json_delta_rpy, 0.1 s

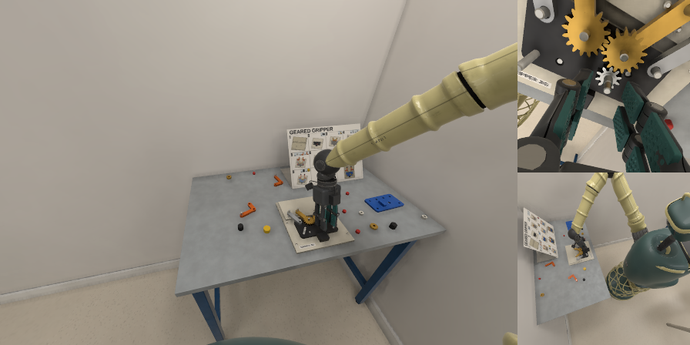R 577 -232 59, -25 -12 -96, 43 -90 0, 36. Base. Camera 139 3 576, 82 3 -57, 4 -100 0

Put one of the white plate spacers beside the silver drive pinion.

{"arm": {"position": {"x": 0.8, "y": -1.6, "z": 9.1}, "rotation": {"roll": 0.0, "pitch": 0.0, "yaw": -0.5}}}
